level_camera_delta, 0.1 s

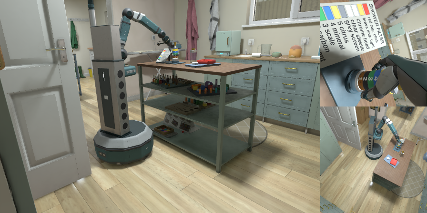R 141 143 2118, 33 91 -24, 59 0 80, 65, tips 15 6 125, 21 85 125, 4 86 125. Base. Camera 1050, -1 30 95, 100 4 0

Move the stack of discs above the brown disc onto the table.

R500500500500500500497t500503500i500498500m500499500
